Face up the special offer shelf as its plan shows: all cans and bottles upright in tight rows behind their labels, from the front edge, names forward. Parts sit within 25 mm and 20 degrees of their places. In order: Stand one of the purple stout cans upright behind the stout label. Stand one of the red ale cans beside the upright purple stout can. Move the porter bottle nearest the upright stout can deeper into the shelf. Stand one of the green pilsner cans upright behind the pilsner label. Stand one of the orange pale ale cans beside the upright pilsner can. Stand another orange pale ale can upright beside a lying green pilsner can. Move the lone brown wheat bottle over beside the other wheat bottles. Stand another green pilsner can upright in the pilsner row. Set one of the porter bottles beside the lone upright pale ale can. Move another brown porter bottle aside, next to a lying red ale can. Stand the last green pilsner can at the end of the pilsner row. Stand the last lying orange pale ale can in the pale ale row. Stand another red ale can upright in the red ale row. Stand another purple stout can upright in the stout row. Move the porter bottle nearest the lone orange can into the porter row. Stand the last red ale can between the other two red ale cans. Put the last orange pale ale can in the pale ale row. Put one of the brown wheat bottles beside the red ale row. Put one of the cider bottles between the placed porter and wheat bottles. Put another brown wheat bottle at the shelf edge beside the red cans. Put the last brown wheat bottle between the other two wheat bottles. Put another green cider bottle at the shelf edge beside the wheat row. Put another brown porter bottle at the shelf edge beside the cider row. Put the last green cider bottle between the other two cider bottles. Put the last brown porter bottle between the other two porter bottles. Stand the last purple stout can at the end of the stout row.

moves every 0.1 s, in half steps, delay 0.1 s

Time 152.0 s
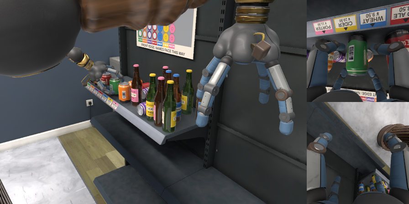C522 R547550367500600500444500583195t500390679i609500679m500609679r391500679e469499300 L445605581566570527427551546108t500564679i564500679m500436678r437501678e306521597

L498484499483500543500t500488500i488500500m500511500r511500500
L500482500484500541500t500499500i498500500m500502500r502500500
L499484502484502541500t500496499i493500499m500507499r507500499e587418498
L499486502483506543500t500497500i497500500m500502500r502500500e575454496
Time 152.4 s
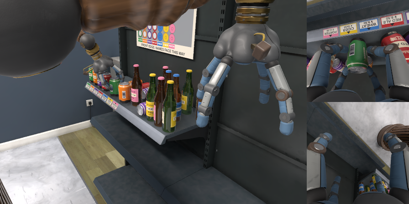C522 R547550367500600500444500583195t500390679i609500679m500609679r391500679e469499300 L444603580541590517414531540084t500551679i552500679m500448678r448500678e329491602

L499488502484510541500m500504501r503500501
L499488504486514535500t500499500i498500500m500501500r501500500
L499490502490518530500t500495499i491500498m500509498r509500498
L500492500492520523500t500500501i499500500m500501500r501500500
